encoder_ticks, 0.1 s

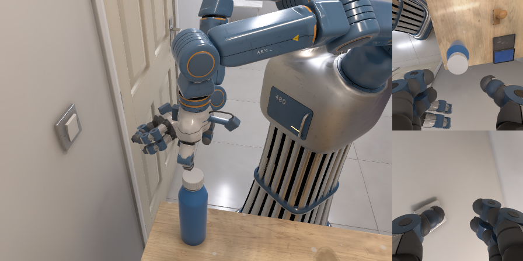R joints -8 69 1 92 10 -61 -93, 696 -33 277, 98 5 -18, 2 93 37, 36, tips 0 -30 116, 15 29 118, -15 29 118. L joints 1 66 24 40 -42 82 -124, 649 125 345, 0 0 -100, 79 61 0, 61, tips 0 43 115, 15 -41 117, -15 -41 117. Torso joints 423. Camera 923 526 811, -43 -62 -65, -82 57 0
1963,2837,2065,3094,2165,1355,993,36,0,-30,116,15,29,118,-15,29,118,2057,2804,2324,2503,1568,2984,640,61,0,43,115,15,-41,117,-15,-41,117,423

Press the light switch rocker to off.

1960,2844,2088,3020,2269,1370,972,26,0,-27,115,15,26,117,-15,26,117,2057,2804,2324,2503,1568,2984,639,61,0,43,115,15,-41,117,-15,-42,117,423
